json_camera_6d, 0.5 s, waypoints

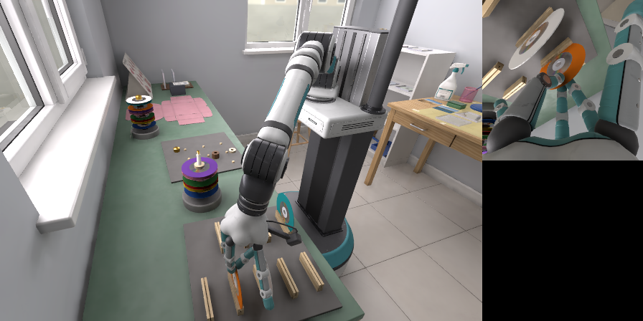R -14 226 538, -23 90 38, -93 -9 -35, 1, tips 0 -8 147, 109 -35 133, 7 6 151, -6 6 151, -113 -37 129. Base. Camera 606, 2 -84 -54
{"arm": {"position": [-0.014, 0.226, 0.538], "rotation": [0.283, 0.436, -0.854, -0.932, -0.085, -0.352], "gripper": 0.001, "thumb": [0.000, -0.008, 0.147], "index": [0.109, -0.035, 0.133], "middle": [0.007, 0.006, 0.151], "ring": [-0.006, 0.006, 0.151], "little": [-0.113, -0.037, 0.129]}, "base": [0.000, 0.000, 0.000]}

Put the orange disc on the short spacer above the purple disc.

{"arm": {"position": [-0.013, 0.189, 0.514], "rotation": [0.274, 0.434, -0.858, -0.936, -0.083, -0.341], "gripper": 0.000, "thumb": [0.000, 0.003, 0.139], "index": [0.102, -0.033, 0.139], "middle": [-0.003, -0.004, 0.139], "ring": [0.006, -0.007, 0.141], "little": [-0.102, -0.033, 0.138]}, "base": [0.000, 0.000, 0.000]}
